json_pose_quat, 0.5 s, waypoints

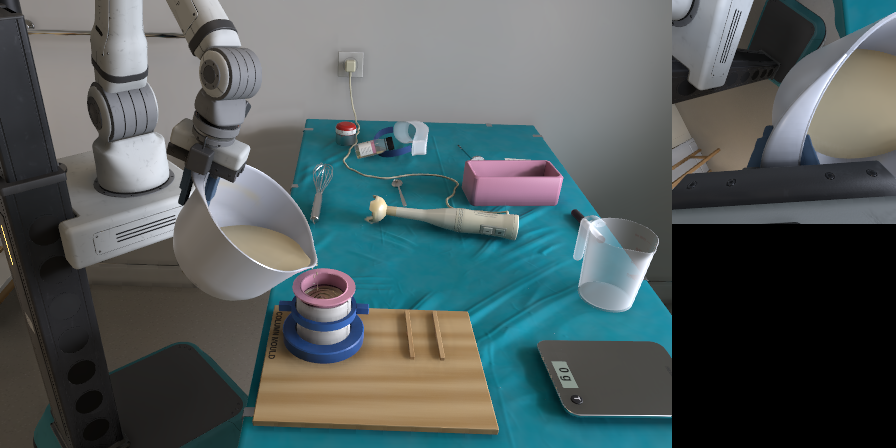R 15 -365 253, -21 27 -94, 58 -74 -34, 24. Base. Camera -373 -1160 701, 57 66 -49, 76 -65 2
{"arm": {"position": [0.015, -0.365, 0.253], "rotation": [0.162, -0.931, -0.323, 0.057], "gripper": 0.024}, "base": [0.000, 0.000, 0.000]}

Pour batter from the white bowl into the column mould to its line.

{"arm": {"position": [0.007, -0.354, 0.249], "rotation": [0.118, -0.939, -0.321, 0.044], "gripper": 0.000}}
